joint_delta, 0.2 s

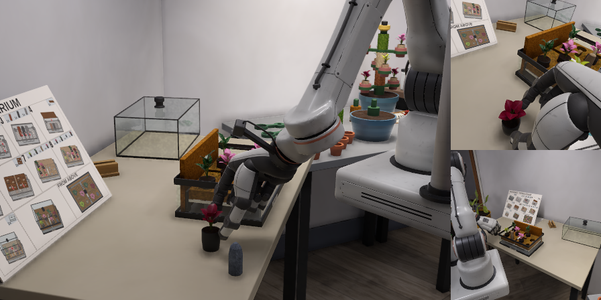R joints -93 24 121 -74 65 156, 212 493 52, 21 37 -91, 87 -50 -1, 20, tips 21 34 176, 30 99 178, 8 52 100, -13 48 93, -28 49 85. Torso joints 473. Base. Camera -567 1185 526, 71 -64 -30, -67 -74 0

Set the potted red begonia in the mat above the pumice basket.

R505520482498494503499t500500500m500500500r500500499l501501500 B500500500
